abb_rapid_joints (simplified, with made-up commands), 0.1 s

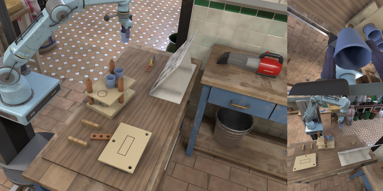R joints -41 42 13 54 -41 103 -29, 485 456 339, -1 0 -100, 75 -67 -1, 49. Torso joints 513. Base. Camera 1038 -711 1049, -25 69 -68, 93 37 4
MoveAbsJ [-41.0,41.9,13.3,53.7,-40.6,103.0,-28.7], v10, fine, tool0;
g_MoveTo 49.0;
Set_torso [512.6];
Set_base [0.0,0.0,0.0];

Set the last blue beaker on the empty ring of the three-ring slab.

MoveAbsJ [-41.0,41.9,13.3,53.8,-40.6,103.0,-28.7], v300, fine, tool0;
g_MoveTo 43.1;
Set_base [0.7,-60.9,0.0];
